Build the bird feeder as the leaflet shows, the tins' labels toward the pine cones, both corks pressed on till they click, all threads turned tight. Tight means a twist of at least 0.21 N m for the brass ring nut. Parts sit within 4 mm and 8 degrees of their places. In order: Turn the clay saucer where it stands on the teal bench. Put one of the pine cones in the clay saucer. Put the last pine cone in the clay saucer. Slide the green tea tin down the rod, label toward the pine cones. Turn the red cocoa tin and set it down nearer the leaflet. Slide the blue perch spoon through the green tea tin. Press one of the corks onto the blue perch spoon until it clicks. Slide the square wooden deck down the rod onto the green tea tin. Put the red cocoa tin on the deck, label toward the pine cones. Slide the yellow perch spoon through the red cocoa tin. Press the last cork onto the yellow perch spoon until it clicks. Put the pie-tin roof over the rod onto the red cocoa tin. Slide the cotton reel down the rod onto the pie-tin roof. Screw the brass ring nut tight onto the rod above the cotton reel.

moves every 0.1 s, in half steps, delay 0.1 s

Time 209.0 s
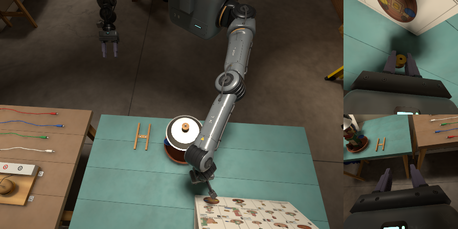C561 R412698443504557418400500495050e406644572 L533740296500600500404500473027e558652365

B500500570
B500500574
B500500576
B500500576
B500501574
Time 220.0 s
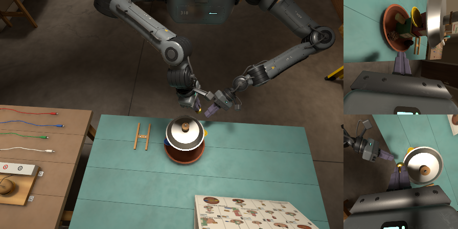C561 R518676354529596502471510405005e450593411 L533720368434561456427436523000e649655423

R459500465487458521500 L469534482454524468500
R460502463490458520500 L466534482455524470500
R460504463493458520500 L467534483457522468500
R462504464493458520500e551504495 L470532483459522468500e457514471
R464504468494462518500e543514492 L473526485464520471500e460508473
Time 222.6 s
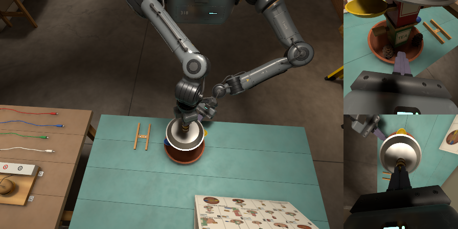C561 R508682341500600500531500405005e474594409 L521734361444557440427500568000e631663412

R500506500500544500500e496524489 L500512503
R500506500500588500500 L499522504
R500506500500604500500 L499524504
R500506500500606500500 L499520502
R500506500500606500500e498516493 L502518501
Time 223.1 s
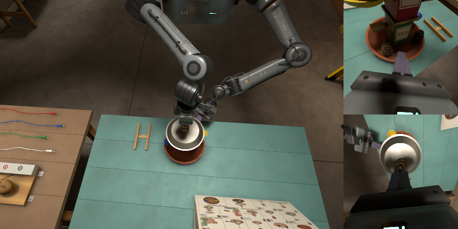C561 R508682342500600500461500408005e473600407 L520738361444557440427500568000e630665412

R500506500500606500500e500508497 L502518504501500498500
R500506500500606500500e500504500
R500506500500606500500e500504500
R500506500500604500500e500506497
R500506500500604500500e501504498
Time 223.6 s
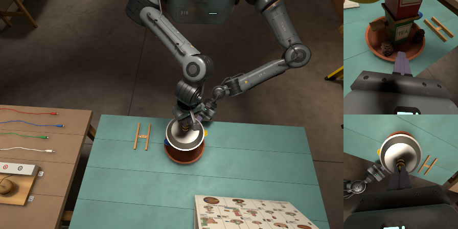C561 R508682342500600500404500472005e473601407 L520738361444556439427500568000e630665412

R498506499500606500500e500502500
R498506499500606500500e500502500
R498506499500606500500e498502499
R498506499500606500500e500506497
R498506499500606500500e497506498
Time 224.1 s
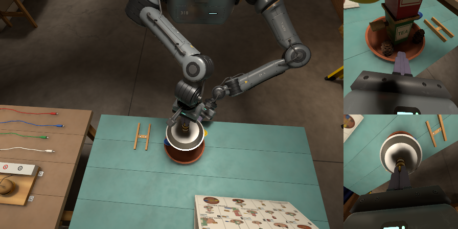C561 R508682342500600500424500565005e472601407 L520738361444556439427500568000e630665413

R498506499500606500500e498504499
R498506499500606500500e497502500
R497508500500600500532e497502500
R497508500500564500500e497500500
R497508500500526500500e498502499
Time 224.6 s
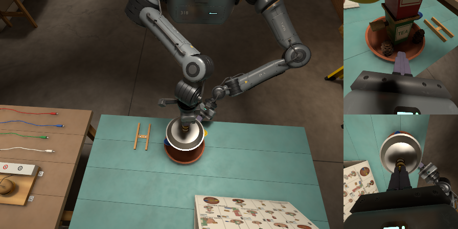C561 R509682341500600500506500600005e472601407 L520738361444556439427500568000e630666412

Re497504498
R500500500
hold
hold
hold
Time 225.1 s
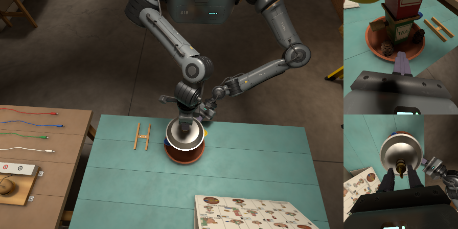C561 R508683341500600500512500599037e472601406 L520738361444556439427500568000e630665413

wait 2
R499500502500454500500
R499500502500408500500
R500500503500392500500
R500500503500390500500
R499502502500390500500e502494504
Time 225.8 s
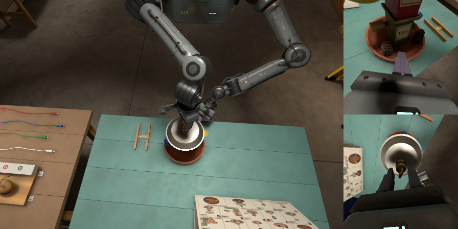C561 R508683341500600500441500580037e473597408 L520738361444556439427500568000e630665413

R499500502500390500500e500502500
R499502502500390500500e500502500
R500500500500390500500e503500500
R499502502500390500500e501502498
R499500502500390500463e500498500
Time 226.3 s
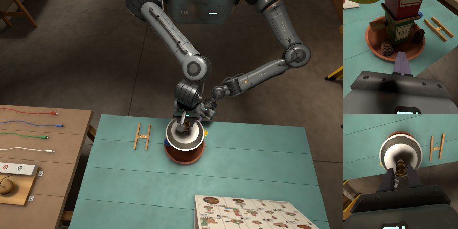C561 R508683341500600500401500489037e474597408 L520738361444556439427500568000e630665412

R499500502500390500500e502498501
R500500500500404500500e500500500
R499502502500482500500
R499502502500566500500
R500502500500604500500
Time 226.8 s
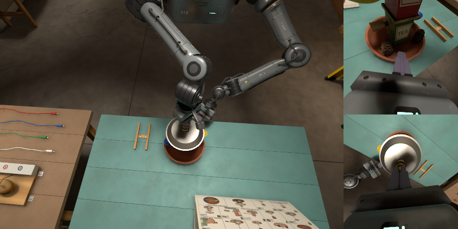C561 R508682341500600500411500454005e473599407 L520738361444556439427500568000e630665413

R500502500500610500500e496518495
R500502500500610500500e497510498
R499502502500610500500e497506498
R499502502500610500500e497500500
R500502500500608500500e500500500
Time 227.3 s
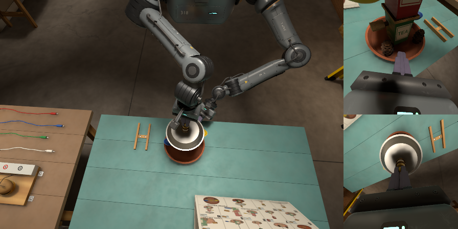C561 R508683341500600500416500554005e472601406 L520738361444556439427500568000e630665413

R500502500500610500500e500500500
R500502500500610500500e500500500
R500502500500608500500e497500500
R500502500500602500532
R500502500500566500500e498506499
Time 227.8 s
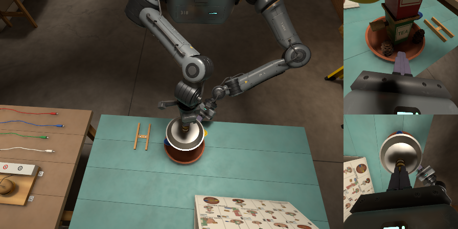C561 R508683341500600500501500600005e472602406 L520738361444556439427500568000e630665413

R500502500500526500500
hold
hold
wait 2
R499500502
hold
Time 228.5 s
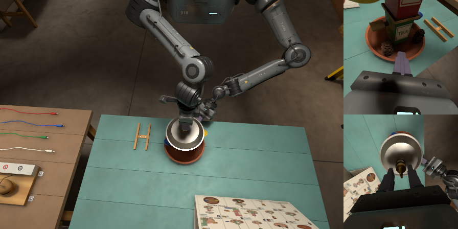C561 R508683341500600500512500599037e472602406 L520738361444556439427500568000e630665412

hold
hold
hold
R498502503
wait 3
R502500501500454500500
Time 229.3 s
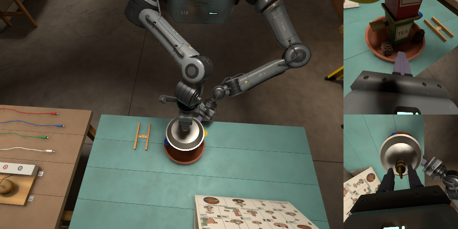C561 R508683341500600500512500599037e472602406 L520738361444556439427500568000e630665412

R502500501500408500500
R499500502500392500500
R498502503500390500500
R499500502500390500500e502484507
R502500501500390500500e503494502
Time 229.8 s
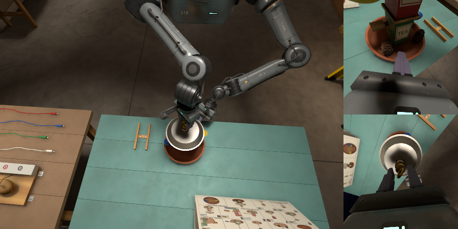C561 R508683341500600500419500558037e473597408 L520738361444556439427500568000e630665412

R502502501500390500500e500500500
R499502502500390500500e500500500
R499500502500390500500e500500500
R499500502500390500463e500500500
R499502502500390500500e500502500
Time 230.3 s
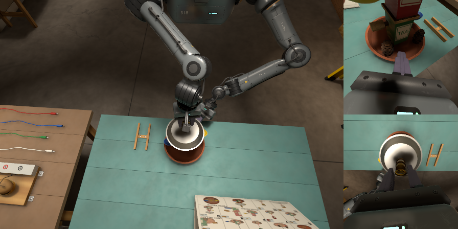C561 R508683341500600500405500469037e473596408 L520738361444556439427500568000e630665413

R499502502500406500500e500506497
R499500502500482500500
R499500502500564500500
R500502500500602500500
R500502500500610500500e499516494
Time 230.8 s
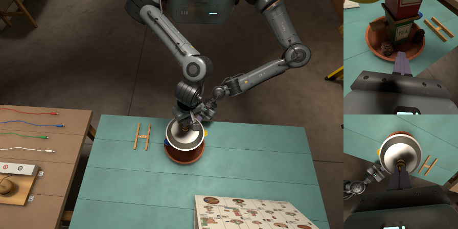C561 R508683342500600500404500473005e472600407 L520738361444556439427500568000e630665412

R499502502500610500500e497508498
R499502502500610500500e498504499
R499502502500610500500e500498500
R499502502500608500500e500498500
R499502502500608500500e498502499
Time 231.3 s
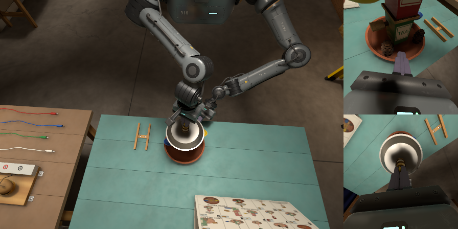C561 R509683342500600500428500570005e472601406 L520738361444556439427500568000e630665412

R497502500500610500500e496502499
R497502500500610500500e497498500
R497502500500602500532e497500500
R499502502500566500500
R498502503500526500500
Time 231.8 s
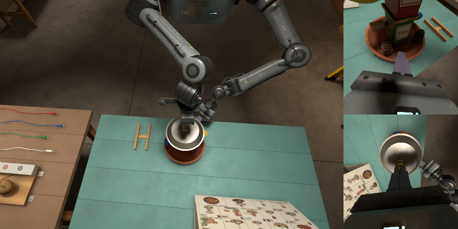C561 R509683341500600500510500600005e472602406 L520738361444556439427500568000e630665413

hold
hold
R500500500
hold
hold
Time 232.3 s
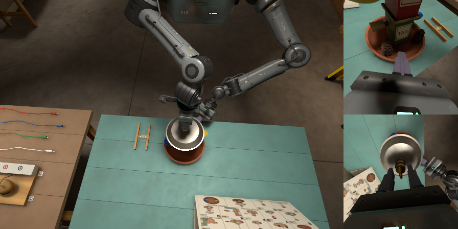C561 R508683341500600500512500599037e472602406 L520738361444556439427500568000e630665412

hold
R499500502500454500500
R499500502500408500500
R500500503500392500500e506470512
R500500503500390500500
R499500502500390500500e505490504
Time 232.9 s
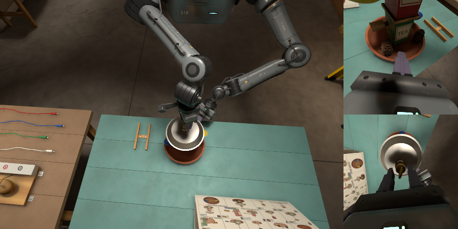C561 R508683342500600500449500586037e473596408 L520738361444556439427500568000e630665412

R499502502500390500500e500506497
R500502500500390500500e500506497
R500502503500390500500e503498500
R500500503500390500500e502498501
R499500502500390500463e500502500
